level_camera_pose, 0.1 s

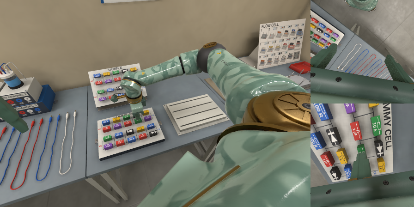R -88 523 414, 1 100 -1, -31 1 95, 0. L -266 181 86, 0 100 0, -72 0 -69, 110. Base. Head -44 46. Camera 596, 0 72 69, 100 0 0
R478631353501600499469501595000 L434545271500600500428500431110 B500500500 E500500

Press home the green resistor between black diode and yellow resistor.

R478631353500600500469501595000 E501500
